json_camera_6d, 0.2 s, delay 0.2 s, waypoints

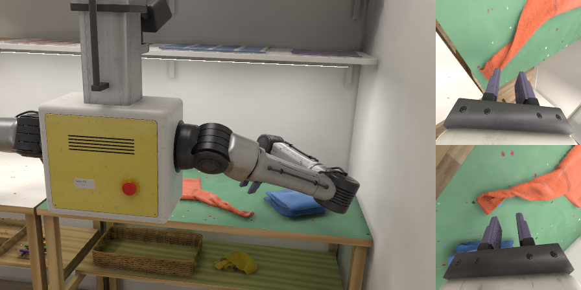R 107 146 1527, -40 83 38, -66 -55 51, 30. L -572 98 1616, 48 87 11, 74 -34 -58, 30. Base. Camera 1456, 3 -96 -29
{"right": {"position": [0.107, 0.146, 1.527], "rotation": [-0.631, 0.045, -0.774, -0.663, -0.550, 0.509], "gripper": 0.030}, "left": {"position": [-0.572, 0.098, 1.616], "rotation": [0.467, -0.358, 0.808, 0.744, -0.335, -0.578], "gripper": 0.030}, "base": [0.000, 0.000, 0.000]}

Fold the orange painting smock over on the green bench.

{"right": {"position": [0.076, 0.124, 1.563], "rotation": [-0.783, -0.052, -0.619, -0.550, -0.407, 0.729], "gripper": 0.030}, "left": {"position": [-0.530, 0.080, 1.641], "rotation": [0.694, -0.289, 0.659, 0.603, -0.267, -0.752], "gripper": 0.029}, "base": [0.000, 0.000, 0.000]}
